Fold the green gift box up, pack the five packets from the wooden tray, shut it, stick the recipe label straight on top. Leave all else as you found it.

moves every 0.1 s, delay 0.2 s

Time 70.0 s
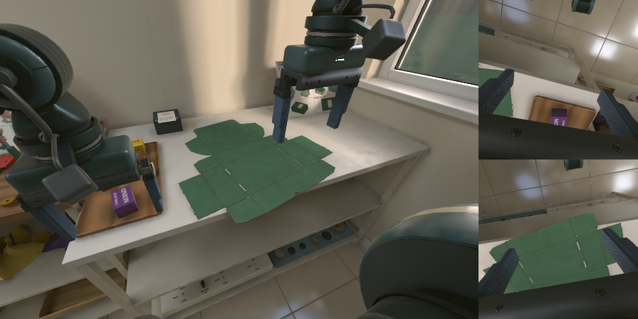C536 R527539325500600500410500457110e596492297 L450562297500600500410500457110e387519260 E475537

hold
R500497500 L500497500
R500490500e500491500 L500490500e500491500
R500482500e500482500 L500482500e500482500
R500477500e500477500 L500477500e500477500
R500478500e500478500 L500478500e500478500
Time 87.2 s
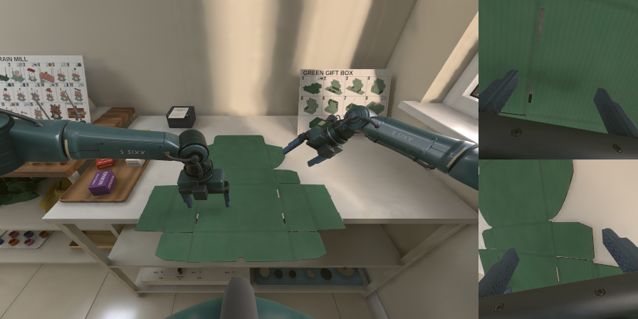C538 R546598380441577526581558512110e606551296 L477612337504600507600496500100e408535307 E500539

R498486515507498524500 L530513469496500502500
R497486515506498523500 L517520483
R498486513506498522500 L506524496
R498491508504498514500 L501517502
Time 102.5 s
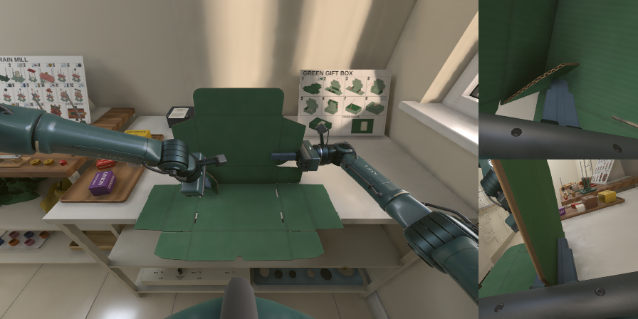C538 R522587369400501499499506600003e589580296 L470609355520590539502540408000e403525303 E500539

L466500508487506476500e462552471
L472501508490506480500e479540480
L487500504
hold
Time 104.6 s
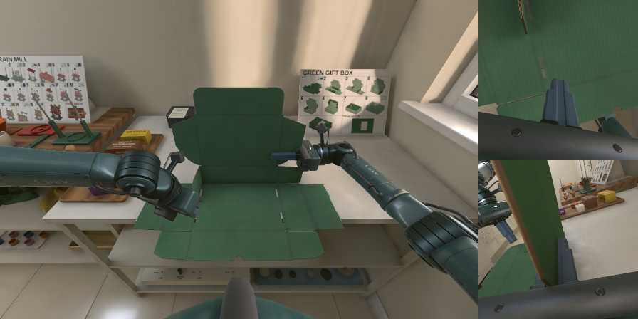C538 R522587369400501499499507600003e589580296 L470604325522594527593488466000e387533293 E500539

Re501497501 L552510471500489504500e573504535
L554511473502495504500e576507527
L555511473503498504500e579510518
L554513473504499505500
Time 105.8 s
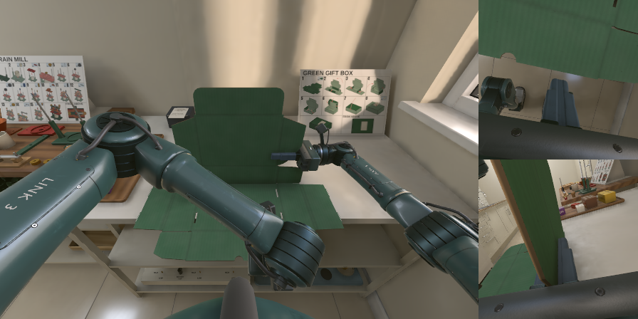C538 R522587369400501499499507600003e589580296 L515613299500595531600500501000e451541314 E500539

L501516500512499500500
L501522501516499500500
L501522506516500500500
L500521512513500500500
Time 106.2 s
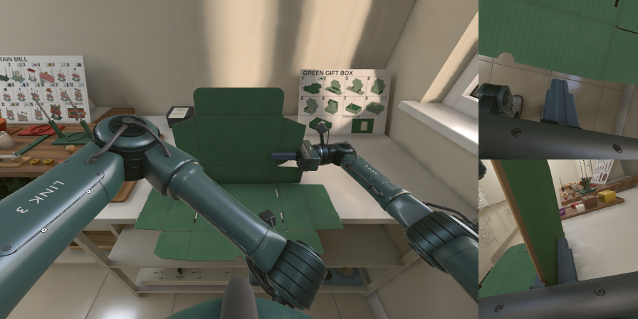C538 R522587369400501499499507600003e589580296 L515618299499590544600500502000e457543313 E500539

L500520515511500500500
L500508514507500500500e501513498
L500488510503500500500e491504502
L499474509
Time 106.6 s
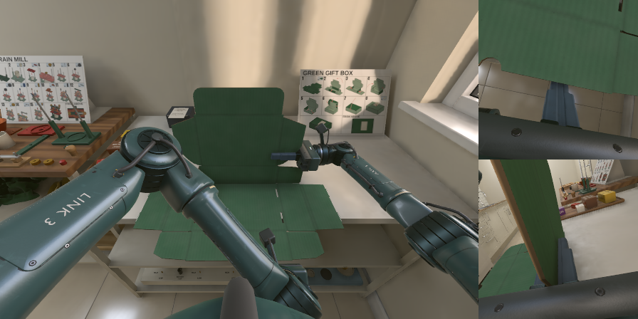C538 R522587369400501499499507600003e589580296 L515626304499582558600500502000e462546312 E500539

L499470511
L500471513499500500500
L500472517498500500500
L500473522491500500500
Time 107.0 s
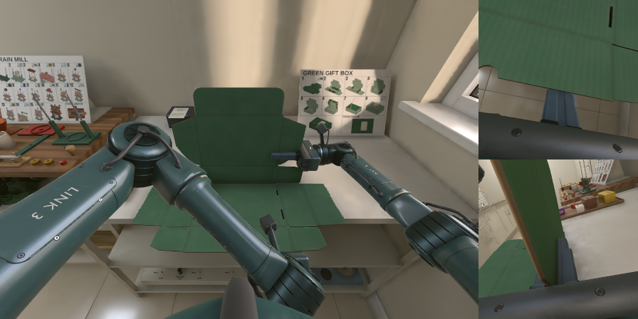C538 R522587370400501500500506600003e589579296 L515614307499582558600500501000e457543313 E500539

L499474525481499501500
L499479529478499500500
L500489535482500499500
L500501539485500499500
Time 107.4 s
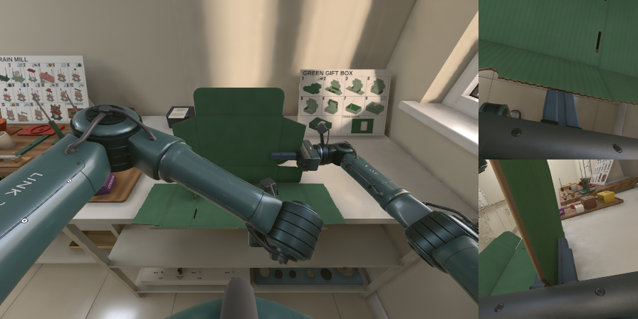C538 R522587369400501500500506600003e589580296 L515605315498591542600501502000e449538314 E500539

L500510540486500499500
L499517533489500499500
L499521520494500500500
L500518510
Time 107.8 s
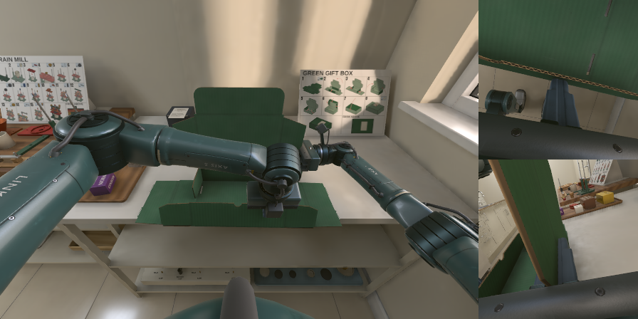C538 R522587370400501501501506600003e589580296 L515606329500598520600500502000e442540315 E500539

L500511503
hold
hold
hold
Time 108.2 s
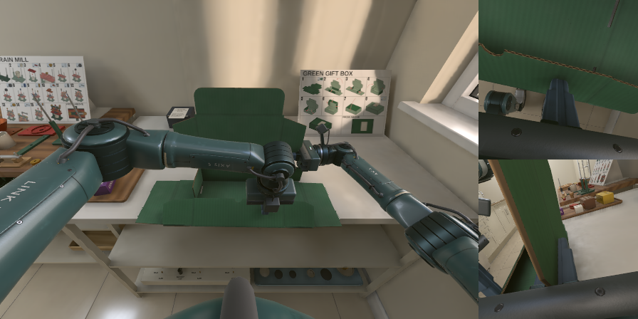C538 R522587370400501501501505600003e589580296 L515610333500598518600500502000e442544315 E500539

hold
hold
L500511500
L500515500
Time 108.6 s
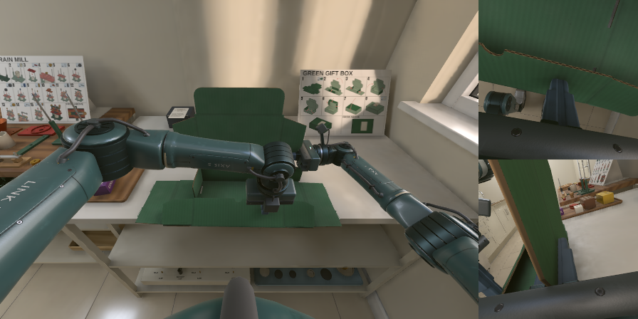C538 R522587370400501501501505600003e589580296 L515610333500598518600500502000e442544315 E500539

L500515499
L500515499
L500515499
L500515499
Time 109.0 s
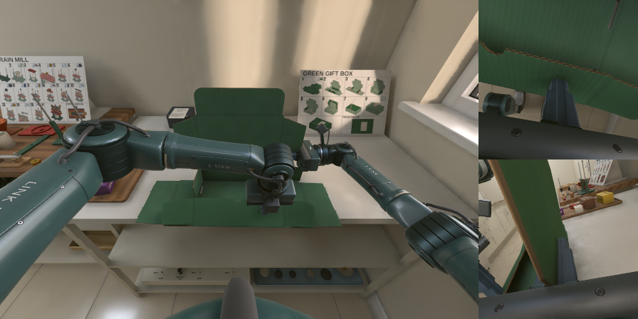C538 R522587370400501501501505600003e589580296 L515611334500598520600500502000e442544315 E500539

L500515499
L500515499
L500515499
L500515499
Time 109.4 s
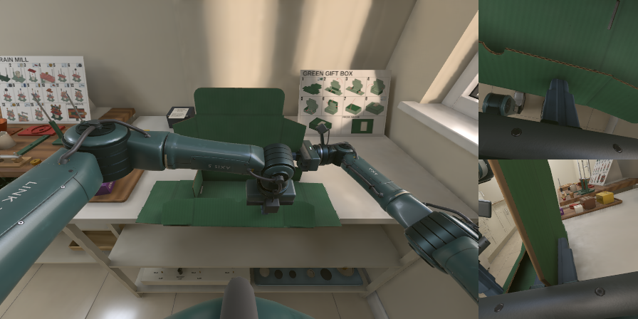C538 R522587370400501501501505600003e589580296 L515611334500598520600500502000e442544315 E500539

L500515499
L500515499
L500515499
L500515499
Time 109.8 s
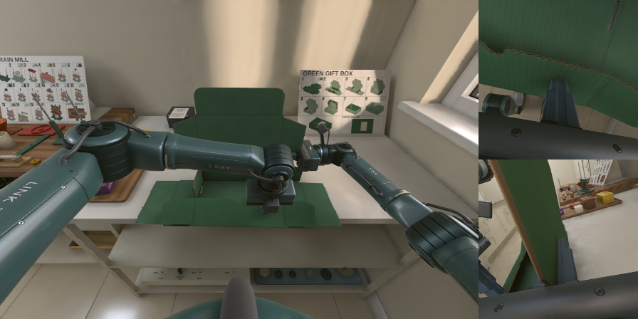C538 R522587370400501501501505600003e589580296 L515611334500598520600500502000e442544315 E500539

L500515499
L500512499
L498496496498502500500
L497479490499503500500
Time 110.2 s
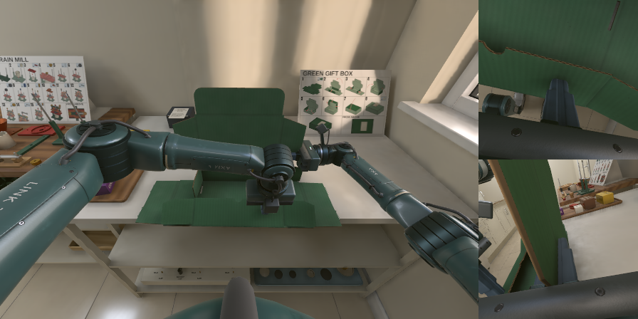C538 R522587370400501501501505600003e589580296 L515611334500598520600500502000e442544315 E500539

L495474476500502500500e492482501
L493481462e490484500
L481495459498501500500
L466504465496500500500
